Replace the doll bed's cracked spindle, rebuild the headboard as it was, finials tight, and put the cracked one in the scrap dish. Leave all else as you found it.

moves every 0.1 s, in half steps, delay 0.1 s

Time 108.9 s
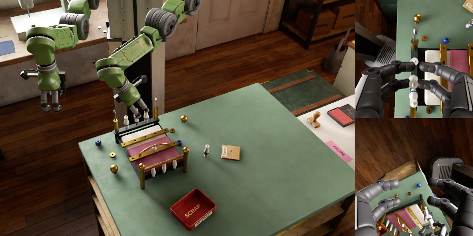C543 R403716498500600500495500600047t518469630i518531630m482532631r482468631e409681569 L474743523539590520546500411005t518516628i518495627m482487630r482513630e491677575

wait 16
L502504501
L502508501
L503508502
L503508502500498500500
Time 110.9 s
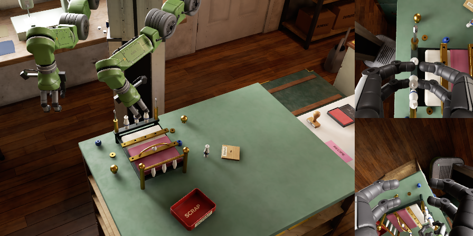C543 R403716498500600500495500600047t518469630i518531630m482532631r482468631e409681569 L474744523539590520546500411005t518516628i518495627m482487630r482513630e491678575

L502508501
L502508501
hold
hold
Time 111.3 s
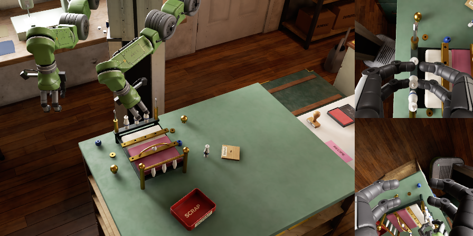C543 R403716498500600500495500600047t518469630i518531630m482532631r482468631e409681569 L474746523539590521547500412005t518516628i518495627m482487630r482513630e491679574

L500500503
hold
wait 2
L502506501
L503512502
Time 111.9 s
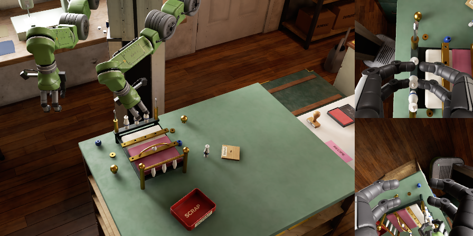C543 R403716498500600500495500600047t518469630i518531630m482532631r482468631e409681569 L474746523539590521547500412005t518516628i518495627m482487630r482513630e491679574

L502510504
hold
hold
hold
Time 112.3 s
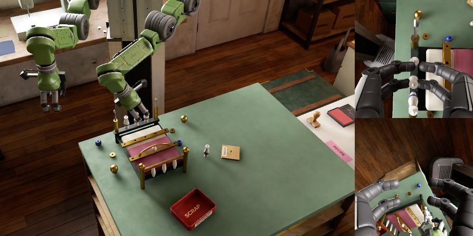C543 R403716498500600500495500600047t518469630i518531630m482532631r482468631e409681569 L474748523539590521547500412005t518516628i518495627m482487630r482513630e491680574

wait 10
Rt500503500i500497500m500497500r500504500 Li500499500m500507496r500493496
Rt500501500m500498499r500503499 Lt500504501i500493502m500501498r500499498
Rt500504499i500492498m500493498r500508498e501496498 Lt500509503i500483504m500491500r500509500
Rt500501500i500499500m500499500r500501500 Lt500512504i500480504m500486501r500514501
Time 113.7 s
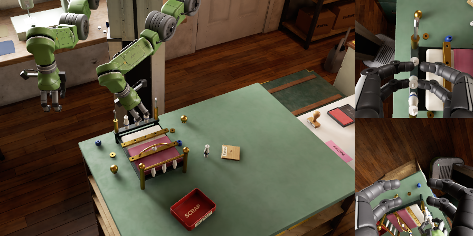C543 R403716498500600500495500600042t518470630i518529630m482530630r482471630e409681569 L474748523539590521547500412011t518518629i518491628m482486630r482514630e491680574

Rt500503499i500497499m500496499r500503499e499492502 Li500484502m500486501r500514501e500502497
R504502501t500500501i500502501m500501501r500498501 L502496501t500504501m500492501r500508501
R516510499500498500500e504498501 L502480501m500497500r500503500e500502497
R531522498500494500500 L502462501t500500499
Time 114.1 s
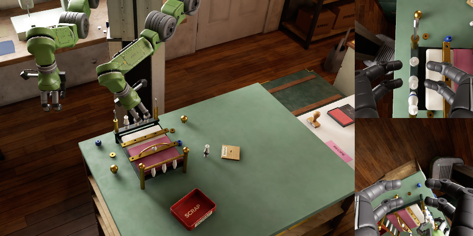C543 R404717497500600500495500600039t518472631i518527630m482527630r482473630e410680570 L474746523539590521547500412040t518528632i518472631m482472631r482528631e491680574

R551534495498488499500 L503444502498500503500
R563542492498484499500 L506438502496500509500t500500499
R571550490500482500500 L521446498493500512500e524472518
R577554489500482500500 L540462492493500512500
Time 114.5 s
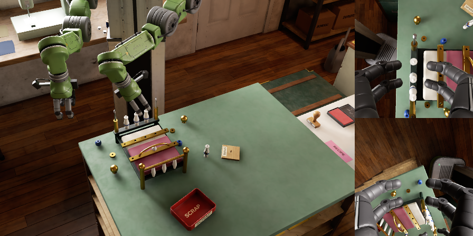C543 R415725495500600501485499599040t518472631i518527630m482528631r482472630e413685569 L475735522534592517547500412040t518528631i518472631m482472631r482528631e494675577

R578556488498482499500 L566482484494500515500
R578554488498482499500 L586494476493500517500
R577554489498482499500e515514493 L596502474490500520500e545538523
R577556489498482499500e525496493 L596508474489500519500
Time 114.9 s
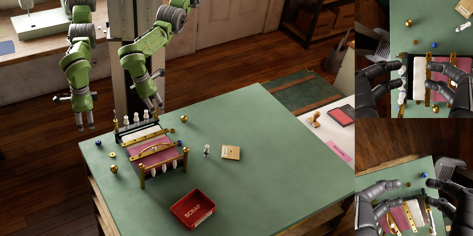C543 R429735493500600501474499596040t518472631i518528630m482528631r482472630e417690567 L488733518524596513547500412040t518528631i518472631m482472631r482528631e500676581

R577556489498482499500e525504489 L579528481489500519500e520524510
R575554488498482499500 L557548487489500519500
R570552489498482499500 L531572495489500519500
R564546490498484499500 L513584499488500516500
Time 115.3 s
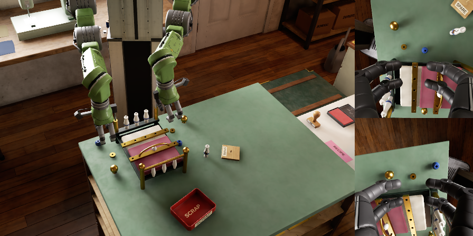C543 R445747490500600501462499592040t518472631i518528630m482528631r482472630e422691564 L502740514510599506547501412040t518528631i518472631m482472631r482528631e507683585

R552538493498488499500 L502576504491500513500
R538528495498492499500 L499556504493500510500
R518514499 L498530503495500506500
R506504502498498499500
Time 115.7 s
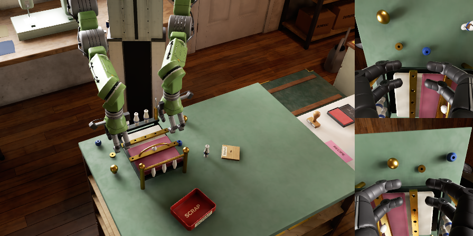C543 R455755488500600501454499589040t518472631i518528630m482528631r482472630e427692560 L503755514500600501547501412040t518528631i518472631m482472631r482528631e509691590

hold
hold
hold
hold
R497498500
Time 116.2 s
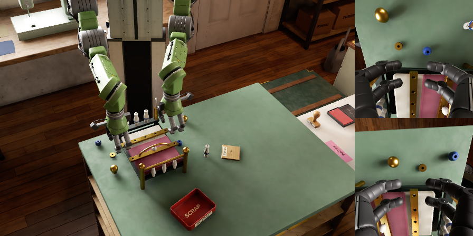C543 R455755489500600500454500589040t518472631i518528630m482528631r482472630e427692561 L503755514500600500547500412040t518528631i518472631m482472631r482528631e509691591

R497498500 L499500502
hold
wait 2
R500514503t500506500i500495500m500494500r500505500 L498514503t500494500i500506500m500506500r500494500
R500530503498498499500t500512500i500489500m500489500r500511500 L499528504t500489500i500511500m500511500r500489500
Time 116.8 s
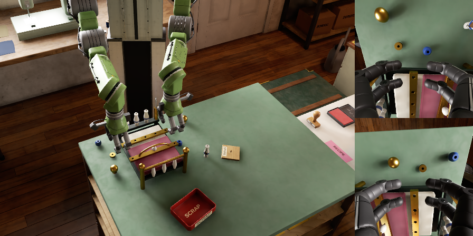C543 R455755488500600500454500589039t518472631i518527630m482528631r482472630e427692560 L503755514500600500547500412040t518528631i518472631m482472631r482528631e509691591

R500534503t500512500i500488500m500488500r500512500 L500532503t500489500i500512500m500512500r500488500
R500524503t500508500i500489500m500489500r500512500 L502524501t500492500i500511500m500511500r500489500
R500512503t500505500i500495500m500495500r500505500 L499512502t500495500i500505500m500505500r500495500
Rt500501500m500499500 Lt500501500i500501500m500501500r500499500
